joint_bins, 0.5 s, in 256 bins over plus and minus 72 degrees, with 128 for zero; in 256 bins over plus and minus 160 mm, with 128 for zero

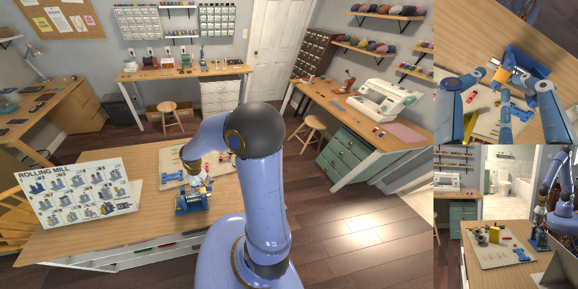R joints -16 18 15 127 -11 39 -52, 365 159 139, -2 -6 -100, -2 100 -6, 42, tips 0 -47 149, 19 10 147, -16 9 147. Torso joints 578. Base. Camera 20 137 784, 69 -12 -72, -17 -98 0

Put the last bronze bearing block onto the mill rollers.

130 131 113 109 128 138 162 69 128 132 126 128 128 128 128 129 128 128 128 128 128
